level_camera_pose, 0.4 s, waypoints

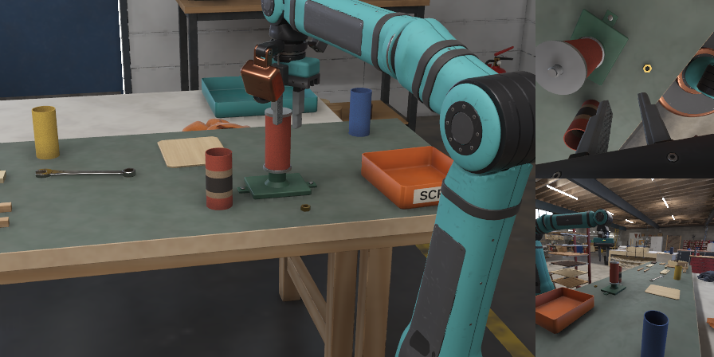R 40 464 1473, 0 100 1, 84 0 -54, 32. Camera 1537, 0 37 93, 100 -1 0
R510616618500600501584500446032

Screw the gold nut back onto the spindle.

R519647610500600500595500469032
